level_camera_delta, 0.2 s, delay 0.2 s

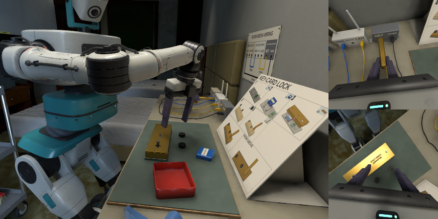R 51 256 677, -15 97 18, 78 0 62, 92. L 185 240 1005, 57 82 -6, -9 0 -100, 21. Base. Camera 344, 1 30 95, 100 -4 0

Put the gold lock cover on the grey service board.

R482501486512531507500 L500500500500500500490 B500500500
